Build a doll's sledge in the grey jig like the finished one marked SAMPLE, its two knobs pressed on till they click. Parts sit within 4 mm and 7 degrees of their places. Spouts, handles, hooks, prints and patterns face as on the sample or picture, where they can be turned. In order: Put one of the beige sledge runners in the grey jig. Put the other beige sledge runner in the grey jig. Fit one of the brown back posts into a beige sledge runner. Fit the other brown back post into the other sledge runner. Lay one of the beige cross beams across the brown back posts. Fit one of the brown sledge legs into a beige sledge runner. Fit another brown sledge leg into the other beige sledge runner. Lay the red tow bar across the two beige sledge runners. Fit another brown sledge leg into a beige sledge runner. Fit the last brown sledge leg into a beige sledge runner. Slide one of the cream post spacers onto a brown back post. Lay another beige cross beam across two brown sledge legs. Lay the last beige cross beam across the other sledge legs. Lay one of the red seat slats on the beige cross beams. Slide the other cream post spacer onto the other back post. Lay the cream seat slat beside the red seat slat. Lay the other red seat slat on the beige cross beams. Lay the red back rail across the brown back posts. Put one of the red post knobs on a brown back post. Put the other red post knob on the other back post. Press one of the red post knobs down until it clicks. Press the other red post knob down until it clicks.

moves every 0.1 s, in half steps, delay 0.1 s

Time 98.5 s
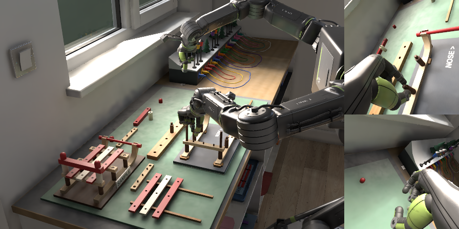C528 R508650630500600500488500599017t517524606i517570608m506543574r490540566l478539559e580583632 L516676548498600509537509407005t516468624i517441626m507455563r490457555l478458551e548619449

L496468506t500500501i499497500m500501506r500501502
L477474526496500500500t499501501i499497500m500501507r500501505l501502505
L457488547494500498500i499498500m500500503r500501504l501501504e479490572
L441496561492500498500t499501500m500502504r500501507e478490594
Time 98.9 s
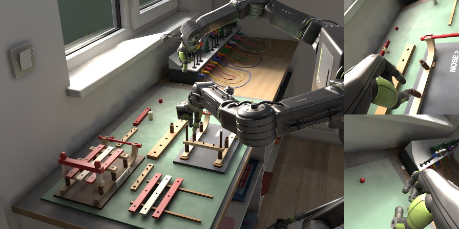C528 R508649629500600500488500599017t517524606i517570608m506543574r490540566l478539559e580583632 L513671550498600508537508407006t516468624i516438626m507456568r490458558l478460552e547617452

L437498565492500498500t499501500m500501504l500499503
L443498559494500500500r500501505l500500503
L453498549494500500500r500500502
L467504533m499499502r500500501
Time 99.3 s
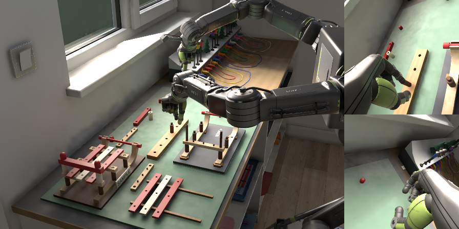C528 R507650630500600500488500599017t517524606i517570608m506543574r490540566l478539559e580583632 L500671564500600502537502407007t515469625i516437626m507457572r490460565l478460557e544616474

L482508518498500502500l500500501
L492506506
hold
hold
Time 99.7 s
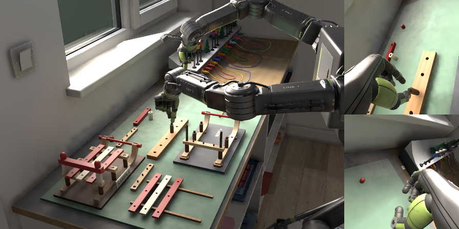C528 R508650630500600500488500599017t517524606i517570608m506543574r490540566l478539559e581583632 L495673570500600499536499407007t515469625i516437626m506457574r490460566l478460559e545617484

Ll501501501
hold
Rt500498504i499504506m500500504
Rt500489514i500515515m499505523
Rt501475517i501528516m498528544
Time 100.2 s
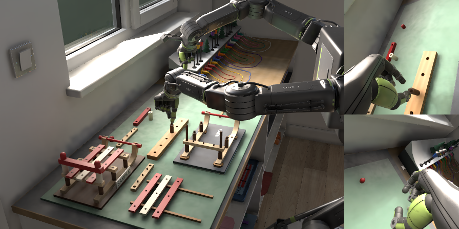C528 R508650630500600500488500599019t517523608i517572612m506543576r490540566l478539559e581583632 L495673570500600499536500407007t515469625i516437626m506457574r490460566l479461560e545617484

Rt501468512i506529509m499552544
Rt500474504i506520502m499556527
Rt497486500i505508500m502539508
Ri503503500
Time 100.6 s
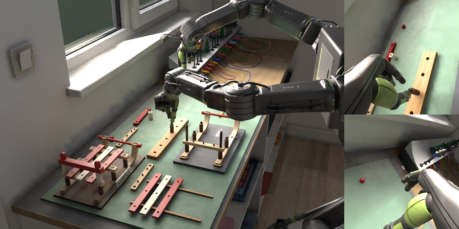C528 R508650630500600500488500599095t518490624i522605624m504596625r490540566l478539559e581583632 L495673570500600499536500407007t515469625i516437626m506457574r490460566l479461560e545617484

Rm502506500
Rt499508502i501495501m501493500 L504500496
Rt500516502i500486501m500488500 L506508496
Rt500514501i500486501 L506516494500498498500t500494500i500506500
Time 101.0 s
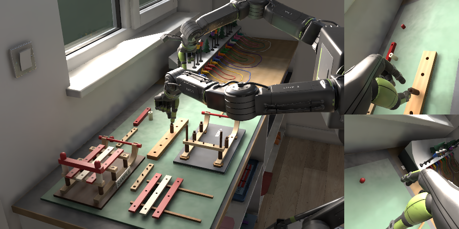C528 R508650630500600500488500599096t515491624i524602625m506602626r490540566l478539559e581583632 L495673570500600499536500407007t515469625i516437626m506457574r490460566l479461560e545617484

Ri500489500m500488500 L504520494
Ri500489500m500488500 L502518496t500494500i500506500
Rt500501499i500489500m500488500 L502510498t500494500i501506500
Rt500501498i500489500m500488500 Lt500497500
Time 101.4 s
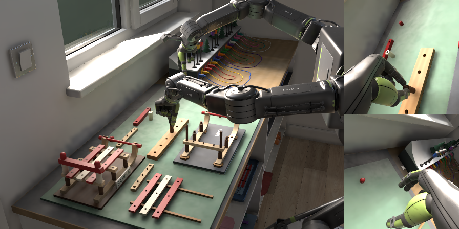C528 R508650630500600500488500599066t515505626i524585626m506586625r490540566l478539559e581583632 L495677569501600499537499407000t515464625i516443626m506457574r490460566l479461560e545620484

Rt500508500i500488500m500488500 Lt500496498i501505498m500500499
Rt500510500i500488500m500488500 Lt501492496i501508496m500500497r500500498l500500498
Rt500510500i500494500m500495500 Lt501490496i501508496r500500497l500500497
Rt500510500i500496500m500495500 L504496498t502487496i502511496m500500497
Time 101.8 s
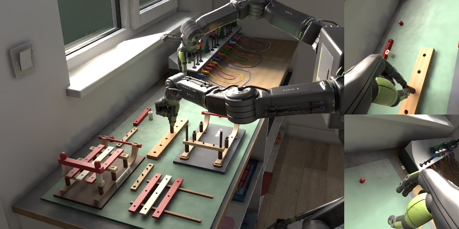C528 R508650630500600500488500599044t515512625i524571626m506572626r490540566l478539559e581583632 L495678569501600499537499407000t515463624i516445625m506456573r490460565l479461559e545620484

Rt500511500 L504478498t502487496i502512496m500500497r500500497l501500497
Rt500501500i500497500m500498500 L504456496t502486496i502513496m500500497r500500497
Rt500505499i500496499m500496499r500500499l500500499 L514432494e494460482
Ri500499499m500499499r500500501l501500500 L532420491m500500497r500500497l500499498e493454470
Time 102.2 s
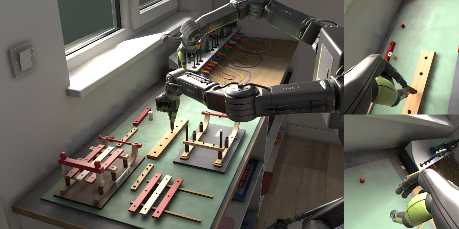C528 R507650630500600500488500599033t515520625i524568626m506569625r490540566l478539559e580583632 L496672569501600499537499407000t515462624i516444626m506456569r491460561l479461555e545618483

Rt500509498i500498499m500497499r500500499l501500499 L560432483e495458450
Rt500501500i500501500m500501500r500500501l500500501 L587456476m500500497r500500497l500499498e497462436
Rt500504500i500499500m500499500r500500499l500500499 L601480472
Rt500498501i500502501m500502501r500500501l500500501 L607496472m500500497r499499498l500499498
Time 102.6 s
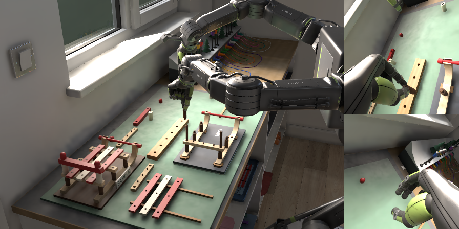C528 R508650630500600500488500599026t515525624i524566625m506566625r490540566l479539559e580583632 L511660565500600499537499407000t515462624i516444626m506456566r491460558l479460553e543608472

Rt500500501 L607502472
L607506472500502500500
L607506472m500499498r500498499l500499499e507492464
L603508472e505498472
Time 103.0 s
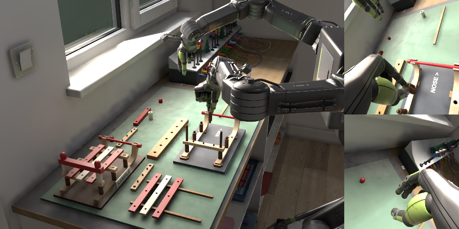C528 R508650630500600500488500599028t515525625i524568626m506568625r490540566l479539560e581583632 L534660558499600500537500407000t515462624i516444626m506456564r490459557l479459552e545605460

L585526476e502516482
Re500506498 L562546483e502528492
L536548489
L514534496
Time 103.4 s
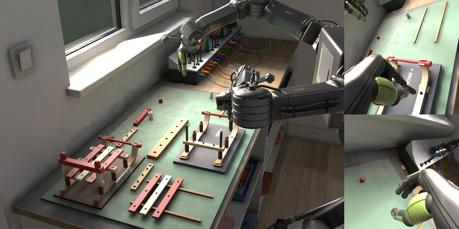C528 R508650630500600500488500599028t515525625i524568626m506568625r490540566l479539560e580583632 L550668553500600500537500407000t515462624i516444626m506455563r490458556l478458551e546608455

L504520498
hold
L502498498
hold
hold
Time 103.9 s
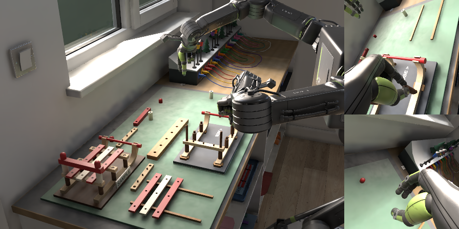C528 R508650630500600500488500599028t515525625i524568626m506568625r490540566l479539560e580583632 L551671553500600500537500407000t515462624i516444626m506455563r490457556l478458551e546611455

hold
L500500498502500500500
L500500498504500500500
L502500498504500500500
L504500498504500500500
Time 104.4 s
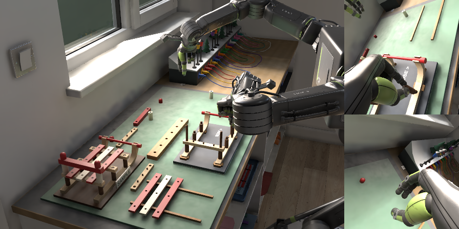C528 R508650630500600500488500599028t515525625i524568626m506568625r490540566l479539560e580583632 L551672553500600501537501407000t515462624i516444626m506455563r490457556l478458551e546612455

L502500498504500502500
L500500498504500502500
L502500496504500500500
L502500496504500500500
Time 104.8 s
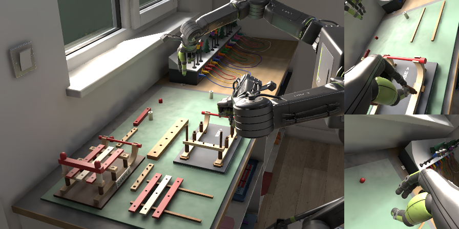C528 R508650630500600500488500599028t515525625i524568626m506568625r490540566l479539560e580583632 L551672553499600504537504407000t515462624i516444626m506455563r490457556l478458551e546613453

L502502498504500500500
L502504500
L502504498t502488496i502514495
L500506498
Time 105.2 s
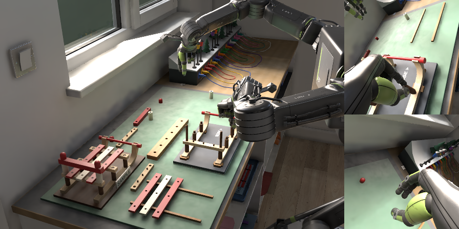C528 R508650630500600500488500599028t515525625i524568626m506568625r490540566l479539560e580583632 L551673553500600506537506407000t515462624i516444626m506455563r490457556l478458551e547615452

hold
hold
hold
L502504498502500502500
L504510498
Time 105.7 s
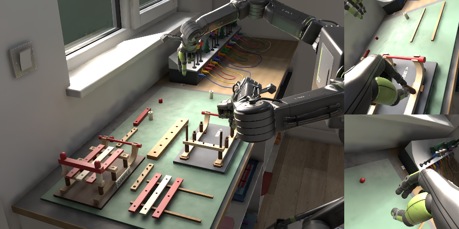C528 R508650630500600500488500599028t515525625i524568626m506568625r490540566l479539560e580583632 L551674553500600506537506407000t515462624i516444626m506455563r490457556l478458551e547616452

L504512496502500502500
L502516496
L502518494
L502518496
